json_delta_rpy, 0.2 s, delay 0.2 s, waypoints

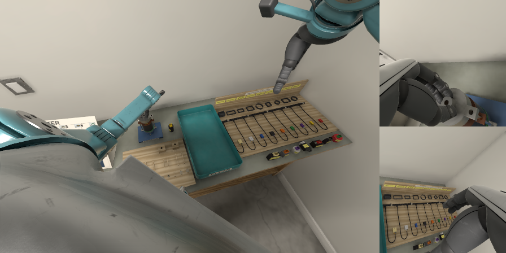R 458 22 577, 0 0 -100, 100 0 0, 96, tips 15 -12 123, 21 106 124, 4 106 125. L 391 552 171, 5 1 -100, 17 -99 0, 13, tips 16 -33 125, 24 -60 126, 6 -62 124. Base. Camera 75 41 781, 51 33 -79, 55 -84 0

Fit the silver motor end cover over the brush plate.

{"right": {"position": {"x": -0.2, "y": -0.3, "z": 0.1}}, "left": {"position": {"x": 0.0, "y": -0.2, "z": -9.9}, "rotation": {"roll": 0.8, "pitch": 0.4, "yaw": -0.2}, "grip": 0.00, "thumb": {"thumb_x": 2.3, "thumb_y": -15.2, "thumb_z": -4.5}, "index": {"index_x": -1.8, "index_y": 8.9, "index_z": -2.9}, "middle": {"middle_x": -0.2, "middle_y": 6.1, "middle_z": -2.3}}}
